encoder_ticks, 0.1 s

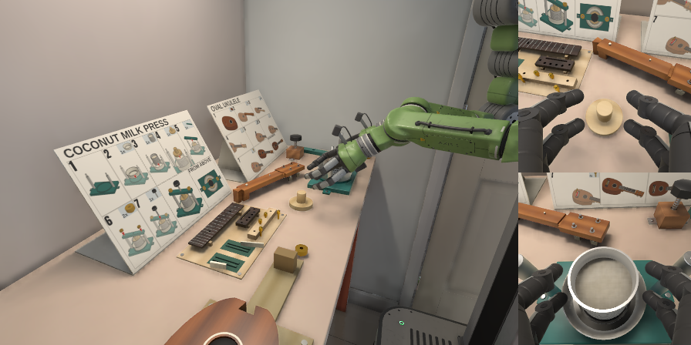R joints -34 -31 17 116 130 71 -71, 451 -80 93, 77 -1 -64, -1 -100 0, 89, tips 18 -53 147, 18 52 147, -18 52 147, -18 -52 147. L joints -25 -62 76 73 127 54 -54, 488 133 100, 78 13 -61, 16 -99 0, 45, tips 19 31 147, 18 -30 147, -18 -31 146, -18 31 146. Torso joints 812. Base. Camera 319 880 440, 38 -84 -40, -91 -41 -1
1662,1691,2247,3370,3530,2860,1243,89,18,-53,147,18,52,147,-18,52,147,-18,-52,147,1764,1347,2911,2877,3497,2667,1438,45,19,31,147,18,-30,147,-18,-31,146,-18,31,146,812,0,0,2048

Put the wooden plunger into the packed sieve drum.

1632,1650,2281,3430,3492,2950,1236,90,18,-53,147,18,53,147,-18,53,147,-18,-53,147,1764,1347,2911,2877,3497,2667,1438,45,19,31,147,18,-31,147,-18,-31,147,-18,31,147,812,0,0,2048
